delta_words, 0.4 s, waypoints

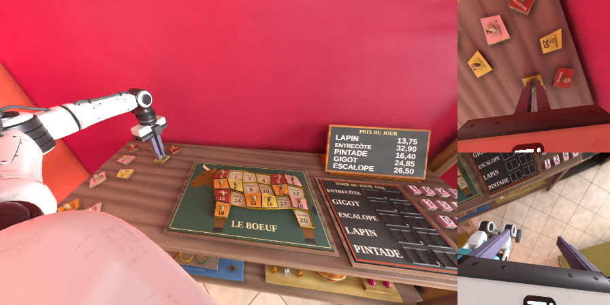R 465 199 -96, 0 100 0, 81 0 -59, 128. L -310 439 541, 0 100 0, 42 0 91, 11. Base. Head 36 38. Camera 468, 0 62 79, 100 0 0

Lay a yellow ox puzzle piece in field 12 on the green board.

R right 0 L right 25 up 47 near 9 cw 4 close 11 B500500500 E499500
